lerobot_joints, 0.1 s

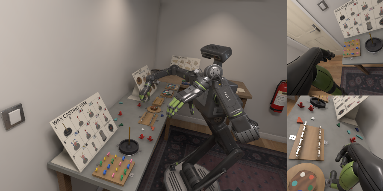R joints 71 82 -81 109 106 -46 -14, 419 -304 73, -13 20 -97, 81 58 1, 14, tips 17 26 107, 17 67 108, 6 44 75, -10 40 66, -21 39 60. L joints 83 68 -31 104 78 -109 26, 427 389 360, 1 0 -100, -100 -1 -1, 96, tips 15 12 123, 21 -106 124, 4 -106 125, -13 -107 122, -28 -104 102. Torso joints 420. Base. Camera 754 1029 736, -21 -89 -40, -98 20 7
{"right_j1.pos": 70.6, "right_j2.pos": 82.1, "right_j3.pos": -81.2, "right_j4.pos": 109.3, "right_j5.pos": 106.3, "right_j6.pos": -46.3, "right_j7.pos": -14.1, "right_grip.pos": 15, "right_thumb_x.pos": 17.3, "right_thumb_y.pos": 26.4, "right_thumb_z.pos": 106.6, "right_index_x.pos": 17.4, "right_index_y.pos": 67.2, "right_index_z.pos": 107.9, "right_middle_x.pos": 6.4, "right_middle_y.pos": 43.7, "right_middle_z.pos": 74.5, "right_ring_x.pos": -9.6, "right_ring_y.pos": 40.0, "right_ring_z.pos": 66.4, "right_little_x.pos": -21.4, "right_little_y.pos": 39.0, "right_little_z.pos": 59.8, "left_j1.pos": 82.7, "left_j2.pos": 67.6, "left_j3.pos": -31.0, "left_j4.pos": 104.3, "left_j5.pos": 77.8, "left_j6.pos": -109.4, "left_j7.pos": 26.4, "left_grip.pos": 100, "left_thumb_x.pos": 15.0, "left_thumb_y.pos": 12.0, "left_thumb_z.pos": 123.1, "left_index_x.pos": 21.1, "left_index_y.pos": -105.7, "left_index_z.pos": 124.2, "left_middle_x.pos": 4.0, "left_middle_y.pos": -106.2, "left_middle_z.pos": 125.3, "left_ring_x.pos": -12.5, "left_ring_y.pos": -106.9, "left_ring_z.pos": 121.5, "left_little_x.pos": -28.1, "left_little_y.pos": -104.4, "left_little_z.pos": 102.2, "t1.pos": 419.7, "forward.pos": 0.0, "left.pos": 0.0, "turn_left.pos": 0.0}

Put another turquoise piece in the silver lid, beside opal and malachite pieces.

{"right_j1.pos": 70.6, "right_j2.pos": 82.9, "right_j3.pos": -81.5, "right_j4.pos": 110.7, "right_j5.pos": 99.9, "right_j6.pos": -43.4, "right_j7.pos": -3.4, "right_grip.pos": 15, "right_thumb_x.pos": 17.0, "right_thumb_y.pos": 26.5, "right_thumb_z.pos": 106.4, "right_index_x.pos": 17.0, "right_index_y.pos": 67.5, "right_index_z.pos": 107.3, "right_middle_x.pos": 6.3, "right_middle_y.pos": 43.7, "right_middle_z.pos": 74.6, "right_ring_x.pos": -9.6, "right_ring_y.pos": 40.0, "right_ring_z.pos": 66.5, "right_little_x.pos": -21.0, "right_little_y.pos": 39.4, "right_little_z.pos": 59.0, "left_j1.pos": 82.7, "left_j2.pos": 67.6, "left_j3.pos": -31.0, "left_j4.pos": 104.3, "left_j5.pos": 77.8, "left_j6.pos": -109.3, "left_j7.pos": 26.4, "left_grip.pos": 100, "left_thumb_x.pos": 15.0, "left_thumb_y.pos": 12.0, "left_thumb_z.pos": 123.1, "left_index_x.pos": 21.1, "left_index_y.pos": -105.6, "left_index_z.pos": 124.2, "left_middle_x.pos": 4.0, "left_middle_y.pos": -106.2, "left_middle_z.pos": 125.3, "left_ring_x.pos": -12.6, "left_ring_y.pos": -106.9, "left_ring_z.pos": 121.5, "left_little_x.pos": -28.2, "left_little_y.pos": -104.4, "left_little_z.pos": 102.2, "t1.pos": 419.7, "forward.pos": -0.1, "left.pos": -0.2, "turn_left.pos": 0.0}
